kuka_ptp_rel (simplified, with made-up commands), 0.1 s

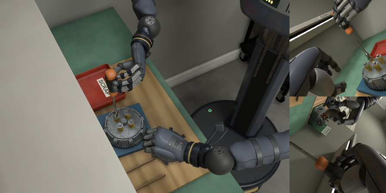R joints 24 66 -51 122 -36 -31 7, 569 -262 283, 95 -31 -6, 31 95 -5, 26, tips 16 27 124, 22 67 125, 4 68 125, -13 67 122, -27 63 109. L joints 50 14 -58 62 117 -39 -75, 612 -92 181, 15 -60 -79, -19 76 -62, 13, tips 15 -27 124, 15 -66 125, 7 -43 74, -10 -40 66, -21 -39 60. Torso joints 857. Base. Camera 999 203 1117, -44 -36 -82, -63 78 0

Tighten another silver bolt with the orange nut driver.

R: PTP_REL {A1 0.39, A2 -2.26, A3 -0.46, A4 0.49, A5 1.03, A6 -5.39, A7 -2.43}
R: GRIP(10.8)
L: PTP_REL {A1 0.03, A2 -0.05, A3 -0.04, A4 -0.03, A5 -0.03, A6 0.03, A7 0.03}
